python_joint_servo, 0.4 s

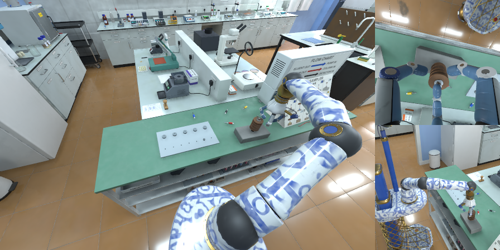R joints 70 57 65 67 -51 84 -96, 504 -361 176, 0 -1 -100, 11 99 -1, 41, tips 0 -29 133, 25 14 133, -24 13 132. Torso joints 509. Base. Camera 19 143 732, 67 -7 -74, -10 -99 0
arm.servo_j([1.215, 1.000, 1.142, 1.161, -0.885, 1.459, -1.680])
arm.gripper.move(0.041)
arm.move_thumb(0.000, -0.029, 0.133)
arm.move_index(0.025, 0.014, 0.133)
arm.move_middle(-0.024, 0.013, 0.132)
torso.move(0.509)
base.move(0.000, 0.000, 0.000)

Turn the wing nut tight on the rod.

arm.servo_j([1.170, 1.023, 1.157, 1.167, -0.909, 1.462, -1.839])
arm.gripper.move(0.042)
arm.move_index(0.024, 0.014, 0.132)
arm.move_middle(-0.025, 0.015, 0.133)
